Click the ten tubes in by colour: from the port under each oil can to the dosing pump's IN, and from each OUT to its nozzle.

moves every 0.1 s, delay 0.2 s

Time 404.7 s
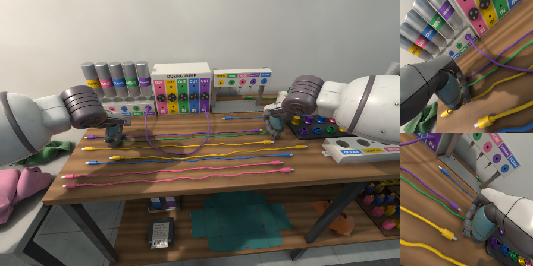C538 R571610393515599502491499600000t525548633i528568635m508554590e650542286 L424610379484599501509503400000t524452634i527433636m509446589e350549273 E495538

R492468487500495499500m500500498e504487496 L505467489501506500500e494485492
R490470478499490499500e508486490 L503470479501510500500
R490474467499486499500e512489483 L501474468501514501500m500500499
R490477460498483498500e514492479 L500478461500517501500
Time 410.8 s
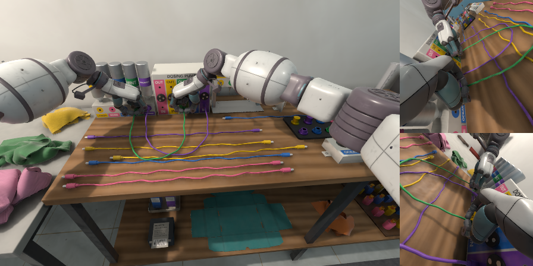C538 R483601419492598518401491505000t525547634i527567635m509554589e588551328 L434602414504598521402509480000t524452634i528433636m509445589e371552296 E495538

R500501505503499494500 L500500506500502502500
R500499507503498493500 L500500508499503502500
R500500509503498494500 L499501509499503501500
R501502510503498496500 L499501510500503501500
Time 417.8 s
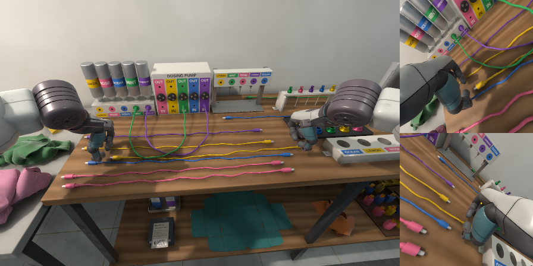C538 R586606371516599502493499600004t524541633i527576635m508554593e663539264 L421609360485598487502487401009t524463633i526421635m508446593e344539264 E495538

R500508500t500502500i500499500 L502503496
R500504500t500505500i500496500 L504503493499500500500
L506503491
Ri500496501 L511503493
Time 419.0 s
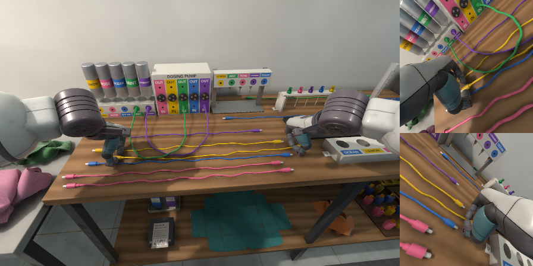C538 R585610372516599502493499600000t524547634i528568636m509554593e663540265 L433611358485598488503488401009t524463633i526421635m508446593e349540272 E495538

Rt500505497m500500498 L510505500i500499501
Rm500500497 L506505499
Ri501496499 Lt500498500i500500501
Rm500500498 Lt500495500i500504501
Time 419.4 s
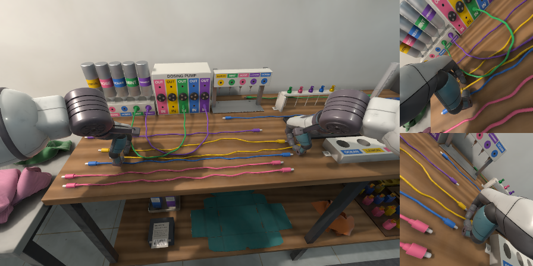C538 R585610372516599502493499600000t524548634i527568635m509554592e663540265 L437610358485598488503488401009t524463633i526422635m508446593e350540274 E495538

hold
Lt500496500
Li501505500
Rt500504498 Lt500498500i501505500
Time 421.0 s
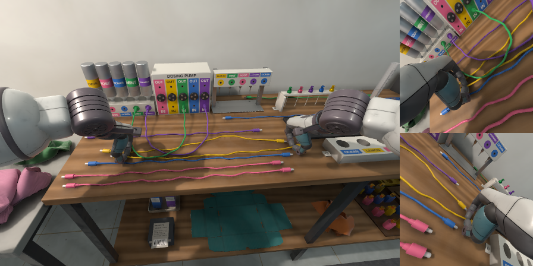C538 R585610372516599502493499600000t524548634i528568635m509555589e663540265 L437610358485598488503488401000t524450634i527430635m508446593e350540274 E495538

R500503500 L500504499t505475483i506525483m500500496
R499499500 L501500498m500500496
R498494499 L502495498i505524484m500500496
R496482499 L503483499m500500496
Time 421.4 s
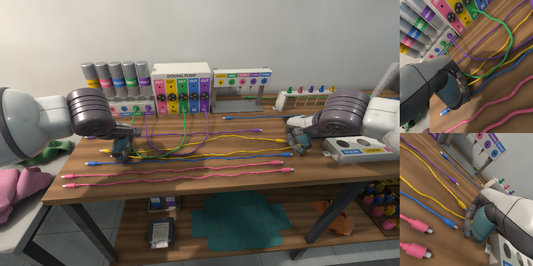C538 R585610371516599502493499600000t524548634i528568635m509555589e663540265 L437610358485598488503488401000t525449633i527432635m508445589e350540274 E495538

R494470498500499500500e499490501 L504470499500501500500t503477484i505523485m500500496e502486502
R489460495500495499500m500500499e500487501 L502460495502505500500t503480487i504520488m500500496e497482494
R485456491499491499500e500487500 L499455491504510500500t502484490i503516490m500500496e490482484
R482453487498486499500e501488499 L493453487505514500500t501487493i502513493m500500496e484485473
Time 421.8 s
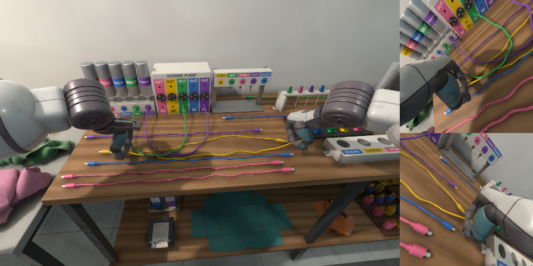C538 R583601371516599502491499600000t524548634i528568636m509555589e663537265 L439602358484598488501488401000t525450633i528433635m508445583e350535273 E495538

R480451485498484498500m500500499e501487498 L490451485505516500500t501488493i502512493m500500497e480487467
R479452484498483498500e500487500 L488452483506517499500t501485491i502515491m500499498e481487463
R479452484498482499500e499486502 L488452483506518499500t502482489i502517489
R479454485498482499500 L487454484506518499500t503479487i504520487
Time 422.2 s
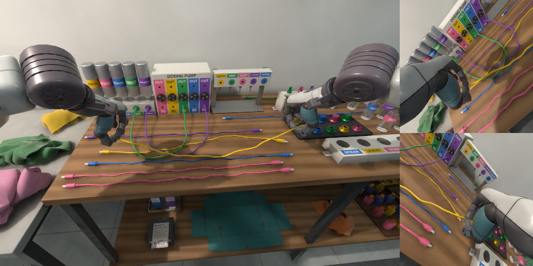C538 R576581365518598504472501596000t524548634i528568636m509555588e663532264 L436582353483599499480495402000t525450634i528432636m509445579e343529261 E495538

R477456488498483498500m500500501 L485457487505518499500t504477485i505522485
R469466496498484498500 L479467495504516499500t504475483i505524483
R460478504499484499500 L472479504503515499500t504474482i505525482
R453490512499485499500e477487536 L466490514502514499500e492503478
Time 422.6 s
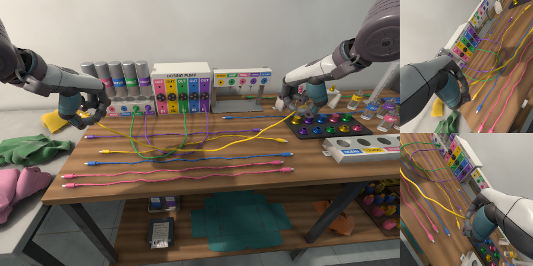C538 R566561360519598507448504585000t524548634i528568636m509555588e660526269 L430562347485598512455504411000t525450634i528433636m509444578e336527246 E495538

R449496516499486498500 L463496518501514499500e494503482
R447498518499487498500 L462498519501513499500e496504487
R447499518500487499500 L462499519502513500500e497505491
R448499517500487499500m500500499 L462498519502513500500e498504495
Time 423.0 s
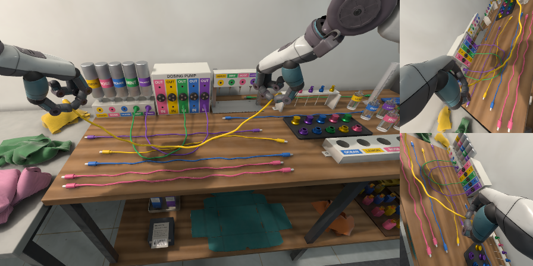C538 R546557365520597510431507572000t524548634i528568636m509555589e649521286 L416558353490598518438507422000t525450634i528433636m509444578e333529237 E495538

R449499517500486499500 L463498519502513499500e499504497
R449500518500486500500 L465500520502513499500e501504504
R450504518500487500500 L469505521502513500500e502502509
R456513520501487501500 L480514522502513499500
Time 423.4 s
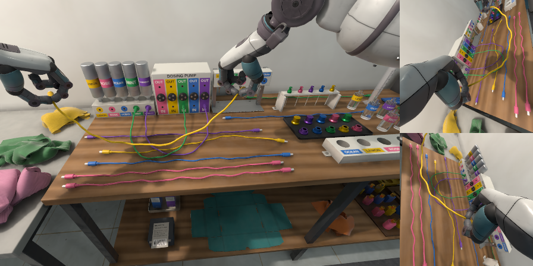C538 R523557372520597513418509557000t524548634i528568636m509555588e633519302 L401557361495597522424511436000t525450634i528433636m509444578e333531237 E495538

R461522521502487503500 L491521525502513498500
R465528523502487504500m500500501 L499528527502512498500
R467531524502487505500 L501532527502512498500
R467532524502487505500e477522516 L502533527502512498500
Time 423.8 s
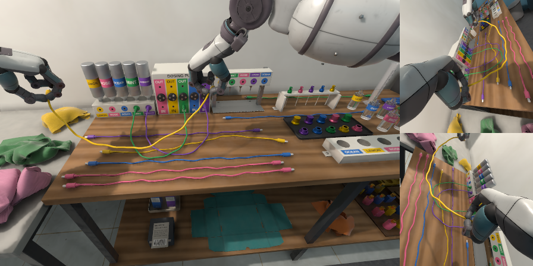C538 R504563381515597517409507540000t524548634i528568636m509555588e620524313 L394563371502597525414514452000t525450634i528433636m509444578e336533245 E495538

R466532523503487505500 L502532527502511498500
R466532523503487505500 L503532527503511498500
R467533524502487505500 L503533527502512497500
R469532525502488505500 L503532527502511497500e517515532
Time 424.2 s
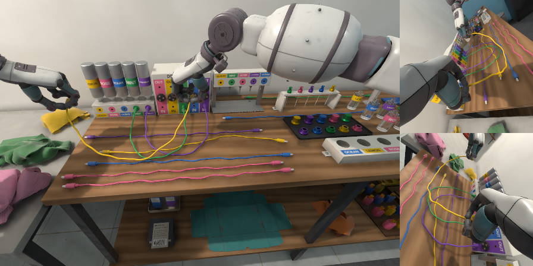C538 R489576391505597522402500522000t524548634i528568636m509555589e608535321 L395577383510596527407518468000t525450634i528433636m509444578e340540257 E495538

R472530524503489506500 L502530527502510498500
R480527522503491509500e482531505 L501527524502507499500
R489523520502493513500e492532500 L500522521501504500500
R497516516501495512500e498530497 L500515516
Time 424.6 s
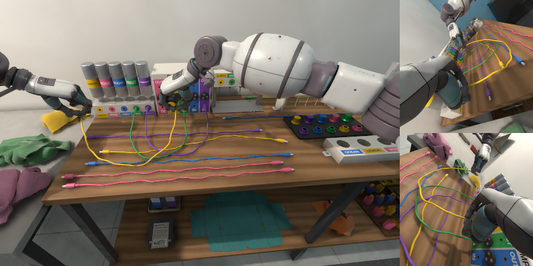C538 R477588400496597524400494506000t524548634i528568636m509555589e599544325 L396589393517595527404523482000t525450634i528433636m509444578e346545267 E495538

R501510510501497509500e501524496 L500509511t503477485i504522485
R501504504501499505500 Lt503481488i504519488m500499499
L499501500t502484491i503516491m500499498
R499499500 Lt501487493i502513493m500500499
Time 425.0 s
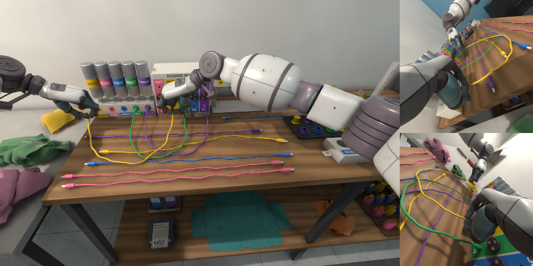C538 R473596407478594525403478498000t524548634i528568636m509555589e596556324 L396597400519594527404523486000t525450634i528433636m509444578e352548275 E495538

R500500500m500500499 L500500500
Lt502486492i503513492m500500501
L500500501500501500500
Lm500500501
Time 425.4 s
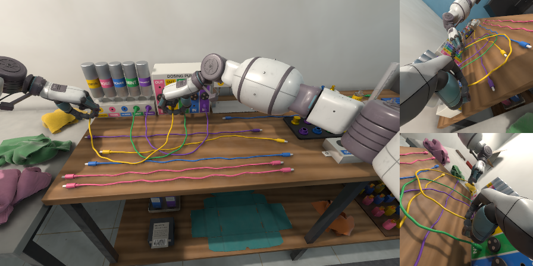C538 R474596407477594525403477498000t524548634i528568636m509555588e596557324 L396597401518594528404523486000t524450634i527433636m509444577e352548276 E495538

hold
R500500501 L500500500499500500500
R498502504498502495500 L501503503497499502500
R497505507497503490500 L501505507494498504500
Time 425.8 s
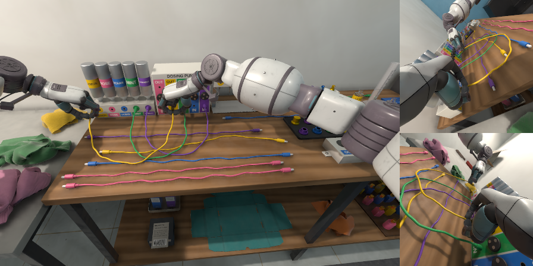C538 R474596407477594525403477498000t524548634i528568636m509555588e596557324 L396597401519594527404523486000t525450634i527433636m508444578e353548276 E495538

R496506509497504488500 L501507509492498506500
R497508509496505487500 L501507509492498506500
R497507510496505488500 L501508510493498506500t502484490i503516490
R497507510498504489500 L500508511494498505500
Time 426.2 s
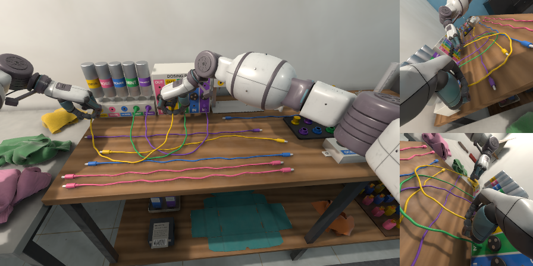C538 R473598410491597522401490503000t524548634i528568636m509555588e588550328 L396599403512597519403516482000t525450634i527433636m508444578e358547283 E495538

R498506509499502493500e482490505 L500506510t501486492i502513492
R499503508m500500501e489495503 L500504507t501486492
R499500506e494499501 L499501505500500501500
R500500505e496500501 L499500505
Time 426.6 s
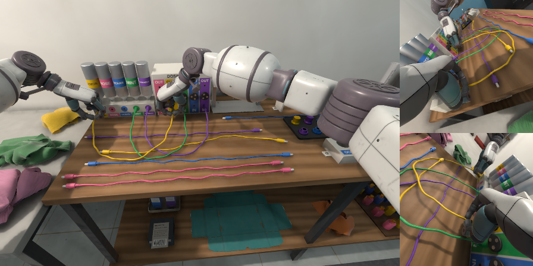C538 R473601414505598518400503508000t524548634i528568636m509555588e580546330 L396602407507599512403509480000t526451635i531433636m508444578e363546289 E495538

R500500505 L500499506
R500501505m500500499 L500501505
R499500504 L500500504
L499500502
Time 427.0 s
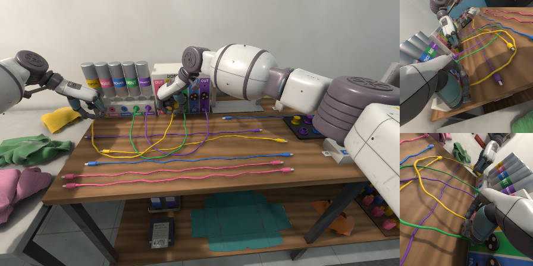C538 R472601416505598518400503508000t524548634i528568636m509555589e578546331 L396602409506599512402509480000t527451635i532433636m508444578e365546291 E495538

R500500503
hold
Rm500500501
hold
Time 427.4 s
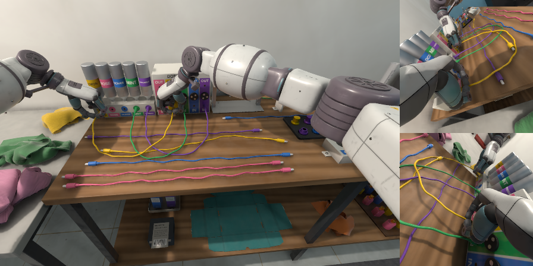C538 R472601417505598518400503508000t525548634i528567635m509555588e577546331 L395602410506599513402509480000t527451635i532433636m508444578e366546292 E495538

hold
hold
L500501501
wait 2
R501501504 L501501497
R501501506 L501501493
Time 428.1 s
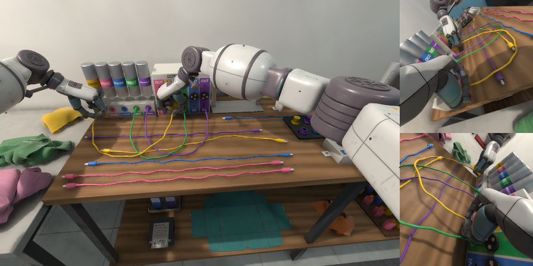C538 R472601417505598519400503508000t525548634i528567635m509555589e577546331 L395602410506599513402509480000t527451635i532433636m508444578e366546292 E495538

R501501507 L498499494
L497497498
R502502507 L498498502
L500501504e503497505
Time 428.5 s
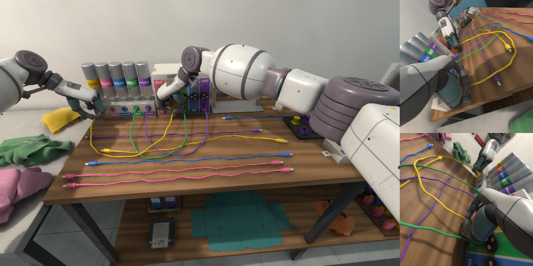C538 R472601418505598519400503508000t525548634i528567635m509555589e577547332 L395601408506599513402509480000t527451635i532433636m508444578e364546290 E495538

L500501506e505497506
L500501507e506499507
L500501506e504498504
hold
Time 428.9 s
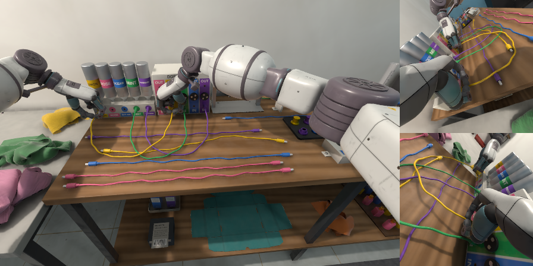C538 R472601418505598519400503508000t525548634i528567635m509555589e577547332 L395601410506599513402509480000t527451635i532433636m508444578e365545292 E495538

hold
hold
L500502502
hold
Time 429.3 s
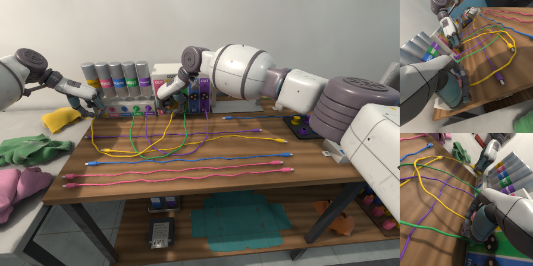C538 R472601418505598519400503508000t526547634i528567635m509555589e577547332 L395601410506599513402509480000t527451635i532433636m508444578e366545292 E495538

hold
L500501501
hold
hold
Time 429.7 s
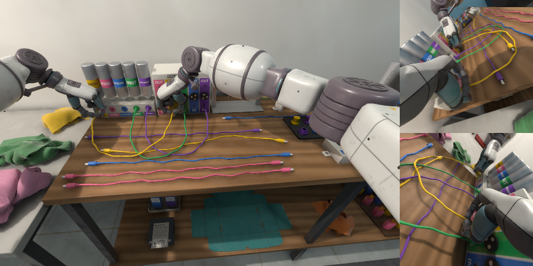C538 R472601418505598519400503508000t526547634i528567635m509555589e577547332 L395601410506599513402509480000t527451635i532433636m508444578e366545292 E495538

hold
L500501497
L500501493
L499500494
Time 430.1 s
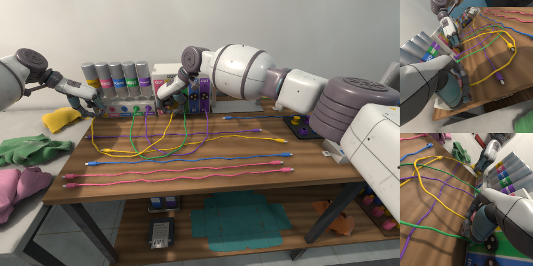C538 R472601418505598519400503508000t526547634i528567635m509555589e577547331 L395601410506599513402509480000t527451635i532433636m508444578e365545291 E495538

L499500499
L499500503
L500501505
L500501506
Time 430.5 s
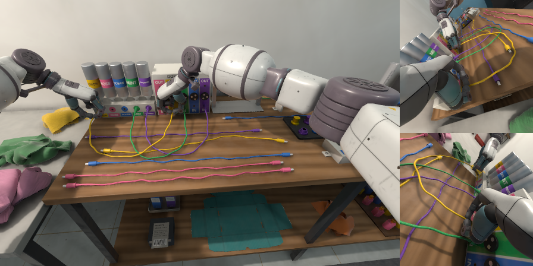C538 R472601418505598519400503508000t526547634i528567635m509555589e577547332 L394600408506599513402509480000t527451635i532433636m508444578e364545290 E495538

L500501506
L499501505
L499501504
hold
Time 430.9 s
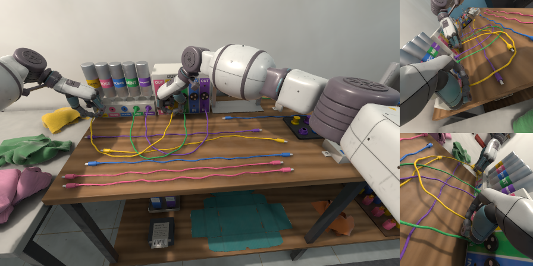C538 R472601418505598519400503508000t526547634i528567635m509555589e577547332 L394600410506599513402509480000t527451635i532433636m508444578e365545292 E495538

hold
hold
L500502499
L500501496
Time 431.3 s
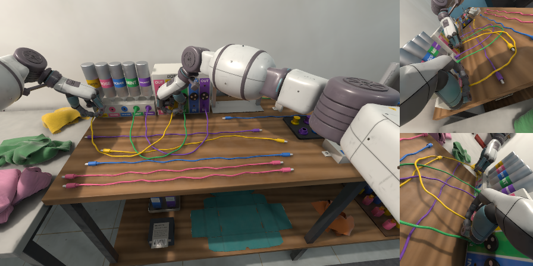C538 R472601418505598519400503508000t526547634i528567635m509555589e577547332 L394600410506599513402509480000t527451635i532433636m508444578e366545292 E495538

L501500492501500499500
L501499489503501497500
L501497486507502494500
L501495484510503492500
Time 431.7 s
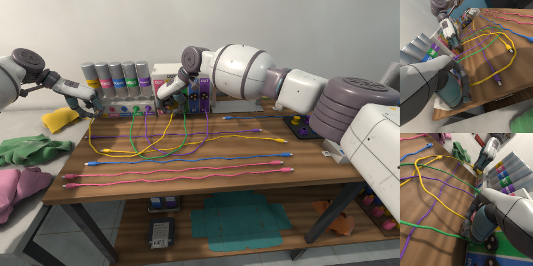C538 R472601418505598519400503508000t526547634i528567636m509555589e577547332 L395600407508599515403511480000t527451635i532433636m508444578e361546288 E495538

L501496486509503493500t500483490i499515490
L501497490507502494500t500481488i499518488
Le493501490
L501501500t502485491i503514491
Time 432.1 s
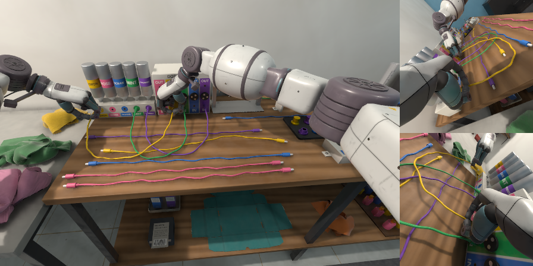C538 R472601418505598519400503508000t526547634i528567636m509555589e577547332 L396597401518595527403522486000t524450634i527433636m508444578e353549277 E495538

Lt502486492i503513492
hold
hold
hold
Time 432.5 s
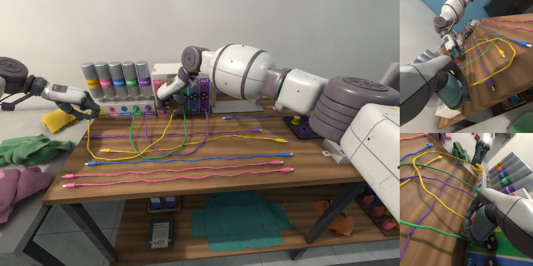C538 R472601418505598519400503508000t526547634i528567636m509555589e577547332 L396597401519594527404523486000t524450634i527433636m508444578e353549277 E495538

hold
hold
L500502502
hold
hold
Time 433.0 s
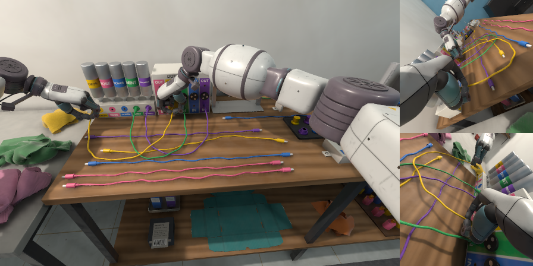C538 R472601418505598519400503508000t526547634i528567636m509555589e577547332 L396597401519594527404523486000t524450634i527433636m508444578e353549277 E495538

hold
hold
L500503504497499502500
L500506508494497504500
L501507510492496505500t502485491i503515491
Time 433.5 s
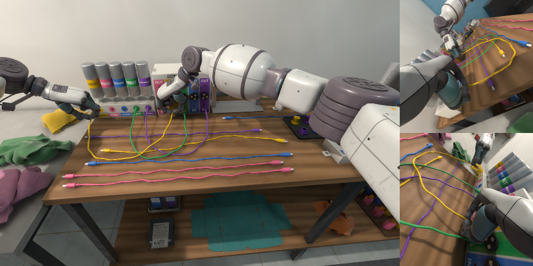C538 R472601418505598519400503508000t526547634i528567636m509555589e577547332 L396598401518595526404522485000t524450634i527433636m508444578e353549278 E495538

L502507511492497506500t502486492i503513492
L501509511492497506500
L501509512493497505500t502485491i503515491
L500508511496498503500
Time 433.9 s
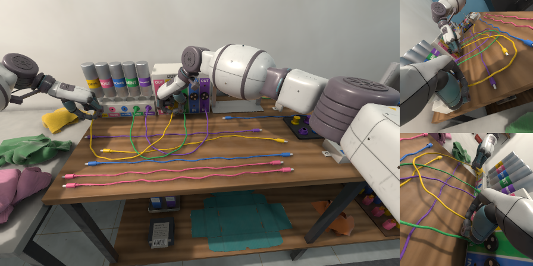C538 R472601418505598519400503508000t526547634i528567636m509555589e577547332 L396601405509598515403513479000t524450634i527433636m508444578e359546285 E495538

L500505509t502486492i503513492
L499502507
L499501507500500501500
L500501506
